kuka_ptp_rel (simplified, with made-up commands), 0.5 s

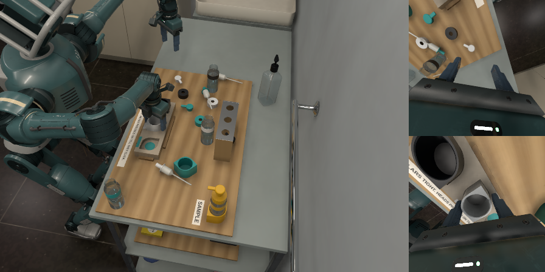R joints 110 9 -110 102 -73 70 19, 379 28 56, 1 0 -100, 93 -37 1, 66. L joints 131 71 -108 113 -69 104 -87, 370 332 205, 0 0 -100, -76 65 0, 70. Torso joints 261. Base. Camera 681 -761 1004, -9 63 -78, 98 18 3

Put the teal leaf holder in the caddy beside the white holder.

R: PTP_REL {A1 3.44, A2 5.01, A3 2.13, A4 -2.13, A5 4.19, A6 4.99, A7 -0.59}
R: GRIP(74.3)
L: PTP_REL {A1 -0.04, A2 -0.09, A3 -0.02, A4 -0.07, A5 0.00, A6 -0.03, A7 0.00}
